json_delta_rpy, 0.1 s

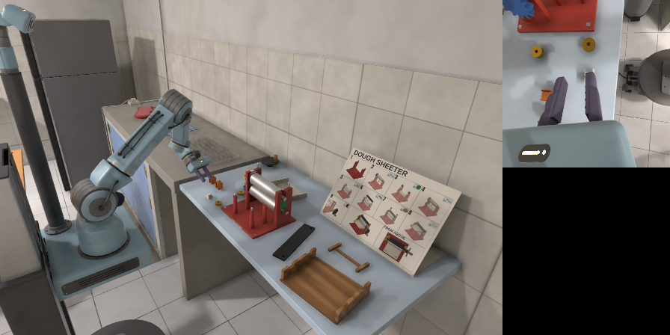R 509 130 94, 19 -74 -64, -97 -24 -2, 27. Base. Camera -29 -1004 752, 51 74 -44, 82 -57 1

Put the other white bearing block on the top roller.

{"arm": {"position": {"x": -0.6, "y": 1.1, "z": -3.4}, "rotation": {"roll": 0.1, "pitch": -0.1, "yaw": -1.2}}}
